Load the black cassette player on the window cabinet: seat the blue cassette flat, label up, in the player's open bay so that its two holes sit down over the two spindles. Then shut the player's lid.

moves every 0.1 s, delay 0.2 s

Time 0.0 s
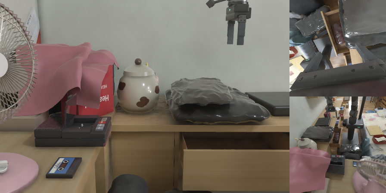C512 R579507504500600500503500600110e646423434

hold
R495502496500500501500
R487506490500500502500
R476510481500500504500
R467514474500500506500
R461517469500500507500
R458519467500500508500
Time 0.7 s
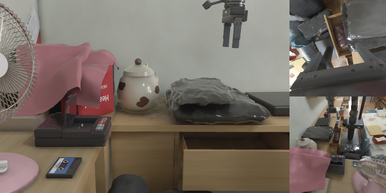C512 R572510499496600500503500600110e645423434

R456520466500500508500
R455520465500500508500
R455519465500500508500
R456519465500500509500
R456520466500500509500
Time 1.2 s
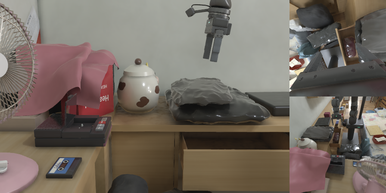C512 R547521480482598501503500600110e639424435

R456519466500500508500
R456519466500500508500
R455519465500499509500
R456519465500499509500
R456519466500500508500
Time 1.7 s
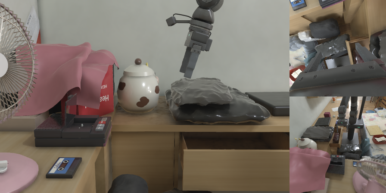C512 R527530465470595501503500600110e630426437

R456519466500500508500
R455519466500500509500
R455519466500500509500
R455519466500500509500
R456519466500500508500
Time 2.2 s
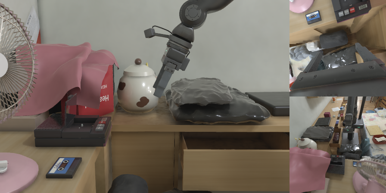C512 R504540447457590501503500600110e614431437

R456519466500500508500
R456519467500500508500
R456520468501500508500
R457521470501500508500
R458523472500500507500
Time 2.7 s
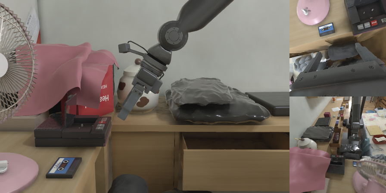C512 R481550430445583501503501600110e596440430

R460525478500500506500
R463527482500500505500
R469526488501500504500
R477522496
R486515500
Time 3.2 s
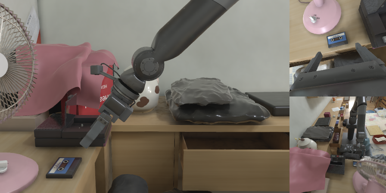C512 R461562418437578501502501600110e579454419

R492509502
R497504500
R499502501
hold
hold
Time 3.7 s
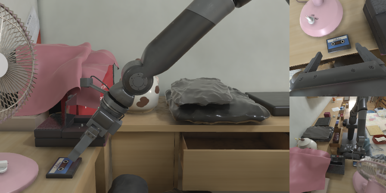C512 R456568417436577502502500600110e573462417

hold
R495506500
R491512500
R489518501
R490518501
R493517501
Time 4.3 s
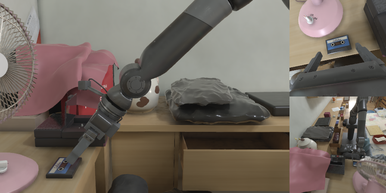C512 R454571417436577502502500600110e571464417

R496513500
R499508500
R500506500499501500500
hold
R500501500500500500500
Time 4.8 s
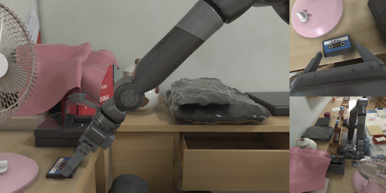C512 R451578418436577502502500600110e566471417

hold
hold
R500500500500500500494
hold
hold
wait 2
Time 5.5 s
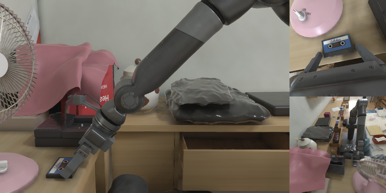C512 R451579418436577502503500600110e566471417

R500499500500500500494
hold
R500499500500500500494
hold
hold
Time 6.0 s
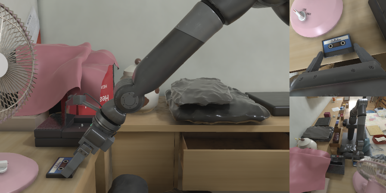C512 R451579418436577502503500600099e566471417

R501494500
R501484500
R503471500500500499500
R506460501500500496500
R508456510500499494500
R509460527500499493500
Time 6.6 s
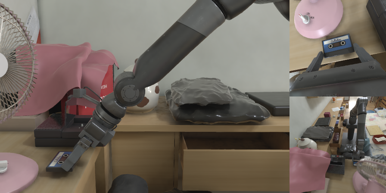C512 R451573418436577502503500600099e568468417

R508473543500499493500
R506484552499499493500
R504494556499499494500
R504498558500500495500
R503500557500500495500
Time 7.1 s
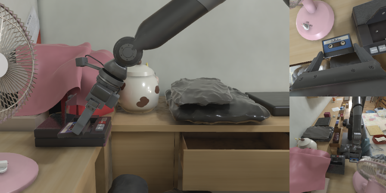C512 R455557432445584501501500600099e575459431

R503500557500500495500
R503499556500499495500
R503499553500499496500
R503499545500500496500
R502499534500500497500
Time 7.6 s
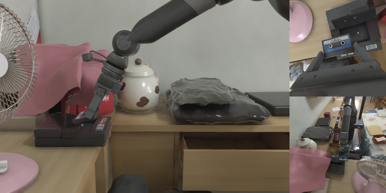C512 R457556461453589500501500600099e575463449

R501500521
R501500514500500499500
R501500506
hold
hold
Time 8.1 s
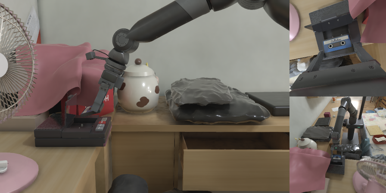C512 R459556477458591500500501600099e575467457

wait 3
R492506499500500498500
R484512499500500497500
R478519498501500496500
R478519498501500497500
R483520498
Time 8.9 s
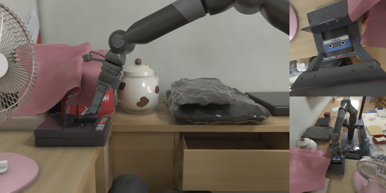C512 R456559478460592499500501600099e571472457

R490517500500501499500
R496512500
R498508500500500500500
hold
hold
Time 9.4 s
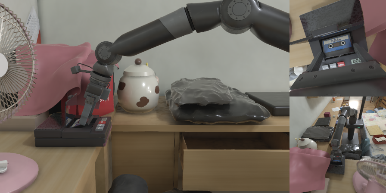C512 R449568477464593500501500600099e564485456

hold
R500500500500500500510
R500500500500500500506
hold
hold
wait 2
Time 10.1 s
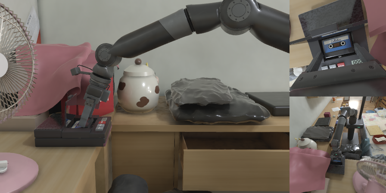C512 R448568478463593500500500600107e563485456

hold
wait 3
R501490498500500501460
R502480495500500502460
R500469488500500504460
R496466481500500506500
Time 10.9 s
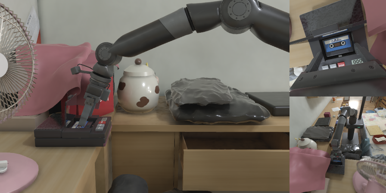C512 R449566477463593500500500600105e564484456

R492462478500500507500
R488464480500500506500
R482467488500500506500
R477474495500499505460
R473485499500499503460
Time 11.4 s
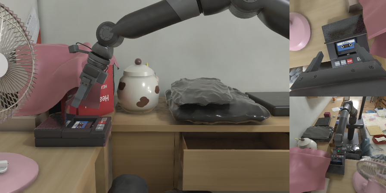C512 R445549468454589500501500600097e568474451

R473496499500500501460
R480508500500500500460
R489514500500500501460
R501516500500500501460
R511513500
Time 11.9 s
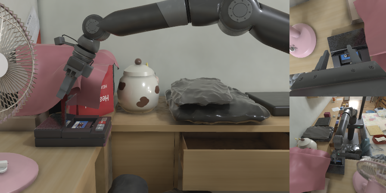C512 R433545468451587500500500600055e561486449

R519511501
R522509500
R523510500
R522512500
R520515500
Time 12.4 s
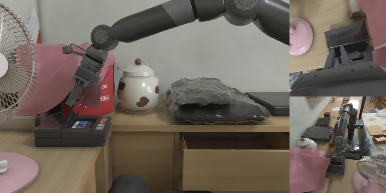C512 R440552467450586500500500600020e565479450

R517517501
R514520501
R511521500
R507519499
R504516500
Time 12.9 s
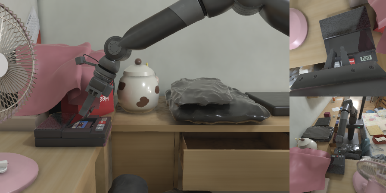C512 R449561468450586500500500600020e570471452

R503512500
R502508500
hold
R500501500
hold
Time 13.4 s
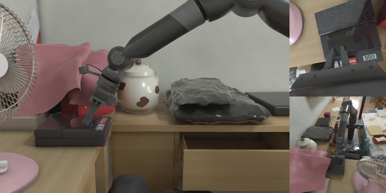C512 R451567467450586500500500600020e569472453

hold
R504493500500500500540
R509484500500500500540
R516473500500500500540
R524469500500500499540e524470503
R533467501500500500540
R538470501500500500540
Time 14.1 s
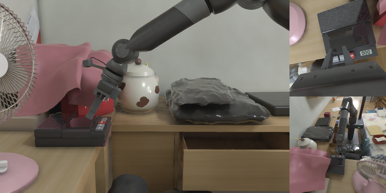C512 R456560467450587500500500600036e573467453

R539473500500500500540
R535477500500500499540
R527483501500500499540
R519489500499500499534
R512493501
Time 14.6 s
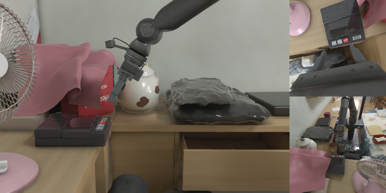C512 R474546467450587501500500600081e590450453

R507496500500500500500
hold
R501499500
hold
hold
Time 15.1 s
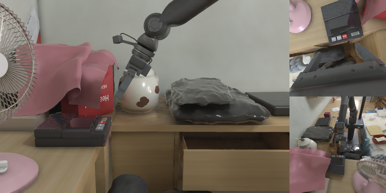C512 R478543467450587500500500600110e595445453

hold
hold
hold
hold
hold
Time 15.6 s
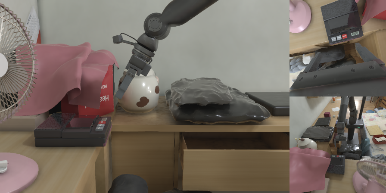C512 R478543467450587500500500600110e595445453

hold
hold
hold
hold
hold
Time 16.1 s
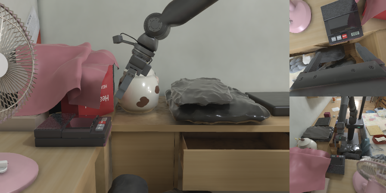C512 R478543467450587500500500600110e595445453

done
